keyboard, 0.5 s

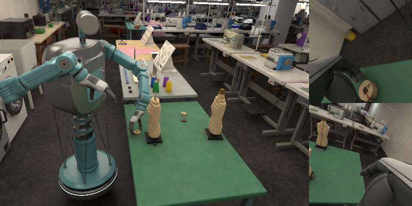R -207 443 871, 9 95 30, 96 0 -29, 96, tips 15 -11 123, 21 103 125, 4 104 125. L -82 842 1223, 16 98 -12, 59 0 81, 59, tips 15 -10 124, 21 -84 125, 4 -83 125. Base. Camera 866, 2 46 89, 100 -4 0

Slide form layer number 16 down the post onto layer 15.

L> f8 x23 thumb 1 -14 -2 index 0 11 -1 middle 0 7 -1
